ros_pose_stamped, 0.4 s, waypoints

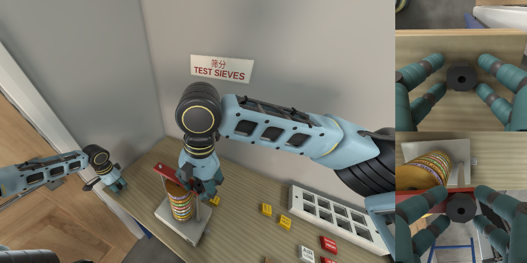R 317 68 283, 1 0 -100, -31 -95 0, 26, tips 18 -21 131, 19 21 131, -19 21 131, -19 -21 131. L 361 471 15, 0 0 -100, 29 96 0, 33, tips 19 25 131, 19 -25 131, -19 -25 131, -19 25 131. Base. Camera 137 25 601, 77 20 -61, 25 -97 0
right_pose: {position: {x: 0.3172, y: 0.0682, z: 0.2834}, orientation: {x: 0.988, y: -0.157, z: 0.003, w: 0.000}}
right_gripper: {position: 0.0260}
right_thumb: {thumb_x: 0.0184, thumb_y: -0.0213, thumb_z: 0.1309}
right_index: {index_x: 0.0186, index_y: 0.0209, index_z: 0.1310}
right_middle: {middle_x: -0.0186, middle_y: 0.0209, middle_z: 0.1308}
right_ring: {ring_x: -0.0186, ring_y: -0.0206, ring_z: 0.1310}
left_pose: {position: {x: 0.3613, y: 0.4714, z: 0.0149}, orientation: {x: -0.146, y: -0.989, z: 0.001, w: 0.001}}
left_gripper: {position: 0.0333}
left_thumb: {thumb_x: 0.0185, thumb_y: 0.0249, thumb_z: 0.1311}
left_index: {index_x: 0.0186, index_y: -0.0246, index_z: 0.1311}
left_middle: {middle_x: -0.0186, middle_y: -0.0247, middle_z: 0.1309}
left_ring: {ring_x: -0.0186, ring_y: 0.0251, ring_z: 0.1310}
base: {forward: 0.0000, left: 0.0000, turn_left: 0.000}

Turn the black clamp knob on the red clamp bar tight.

right_pose: {position: {x: 0.3174, y: 0.0686, z: 0.2837}, orientation: {x: 0.987, y: -0.162, z: 0.001, w: 0.006}}
right_gripper: {position: 0.0161}
right_thumb: {thumb_x: 0.0184, thumb_y: -0.0163, thumb_z: 0.1309}
right_index: {index_x: 0.0186, index_y: 0.0159, index_z: 0.1310}
right_middle: {middle_x: -0.0186, middle_y: 0.0169, middle_z: 0.1308}
right_ring: {ring_x: -0.0186, ring_y: -0.0156, ring_z: 0.1310}
left_pose: {position: {x: 0.3611, y: 0.4720, z: 0.0141}, orientation: {x: -0.146, y: -0.989, z: 0.001, w: 0.001}}
left_gripper: {position: 0.0339}
left_thumb: {thumb_x: 0.0185, thumb_y: 0.0255, thumb_z: 0.1311}
left_index: {index_x: 0.0186, index_y: -0.0244, index_z: 0.1309}
left_middle: {middle_x: -0.0186, middle_y: -0.0255, middle_z: 0.1312}
left_ring: {ring_x: -0.0186, ring_y: 0.0255, ring_z: 0.1315}
base: {forward: 0.0001, left: 0.0002, turn_left: 0.000}
